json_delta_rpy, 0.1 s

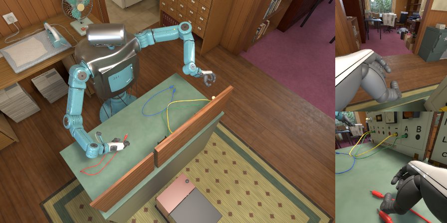R 504 -261 40, -38 59 -71, 84 55 0, 15, tips 17 25 106, 17 67 107, 6 43 74. L 625 442 160, 70 6 -71, 7 -100 -1, 14, tips 17 -26 107, 17 -68 108, 6 -43 75. Base. Camera 1050 -445 1294, -35 37 -86, 68 74 4

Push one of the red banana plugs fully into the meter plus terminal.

{"right": {"position": {"x": -0.4, "y": 1.6, "z": -2.7}, "rotation": {"roll": 0.3, "pitch": 0.3, "yaw": 0.1}}}
